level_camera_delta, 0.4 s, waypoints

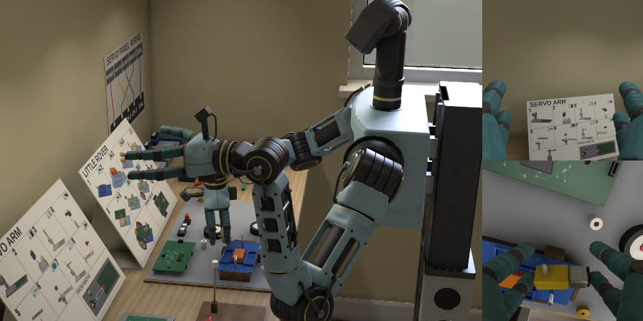R -57 902 1748, 4 100 0, -14 1 99, 56, tips 19 -36 131, 19 36 131, -19 37 131, -19 -37 131. L -161 495 1276, -93 7 37, 36 -3 93, 112, tips 19 66 131, 19 -66 131, -19 -66 131, -19 66 131. Base. Camera 980, 0 37 93, 100 0 0

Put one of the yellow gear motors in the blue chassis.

R500495445502533458501t500500500i500500500m500492499r500507500 L500500500500500500500 B500500500
